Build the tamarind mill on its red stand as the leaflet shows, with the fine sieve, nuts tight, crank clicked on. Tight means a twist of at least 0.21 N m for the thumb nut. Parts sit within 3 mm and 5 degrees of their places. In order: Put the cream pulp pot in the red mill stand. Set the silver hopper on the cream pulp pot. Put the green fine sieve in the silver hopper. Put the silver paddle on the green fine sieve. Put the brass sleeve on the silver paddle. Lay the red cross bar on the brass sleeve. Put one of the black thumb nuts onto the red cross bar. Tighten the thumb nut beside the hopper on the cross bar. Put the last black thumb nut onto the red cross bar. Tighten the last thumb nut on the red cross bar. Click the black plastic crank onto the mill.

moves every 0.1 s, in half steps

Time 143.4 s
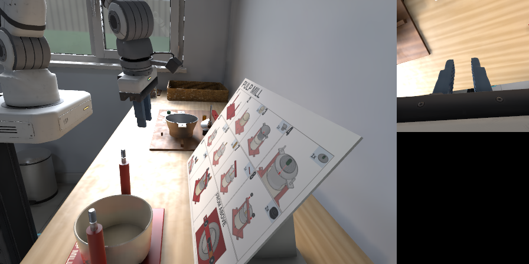C521 R471551385504598520482521404024e414424406

R537504583504462500503
R540506583504462500500
R540508583506462499500
R541510580507462500500
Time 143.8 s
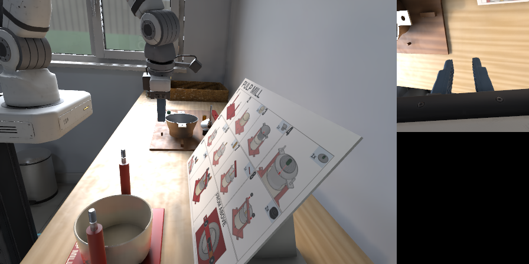C521 R480552405497597524513524404027e421426412

R543510577505464501500
R546512577505464501500
R546512577505462501500
R545512576505462501500
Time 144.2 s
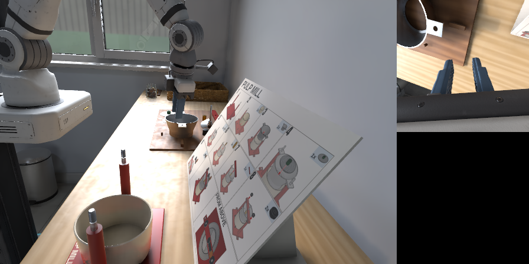C521 R490555421488596525538528412027e431431418

R547514575505462501500
R548514574505462501500
R548514574505464501500
R547514572505464501500
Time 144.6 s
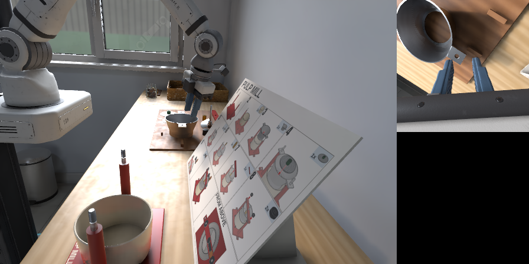C521 R500558437480595524560532426027e441438425

R541514569504466502500
R533510560504470502500
R519504540503480501500
R507500517
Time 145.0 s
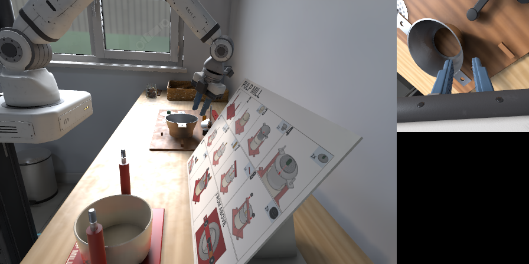C521 R506560448474594522572534439027e448446432

hold
hold
hold
R493520504
R486540508500500500497
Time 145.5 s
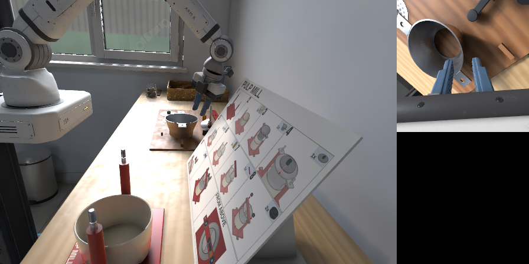C521 R506561448475594522572534439027e448446432

R483552510
R486548511500500500497
R487542510
R489538509500500500497
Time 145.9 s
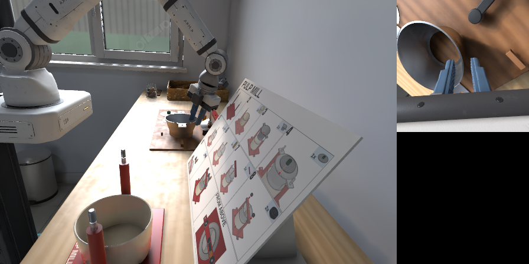C521 R502571450474594522572534439023e451450434

R490534506
R491530505
R495518503
hold
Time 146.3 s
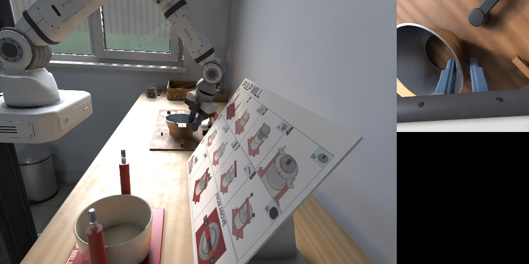C521 R501577451474594522572534440020e453452435

hold
R500498500500500500480
hold
hold
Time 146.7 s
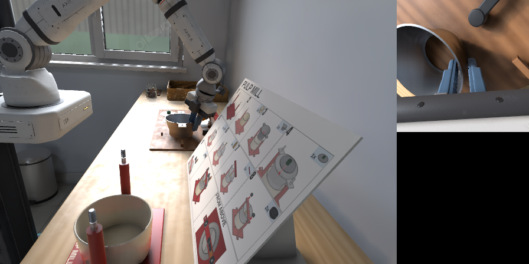C521 R501577451474594522572534439010e453452435

hold
hold
hold
R500496500
R498478501
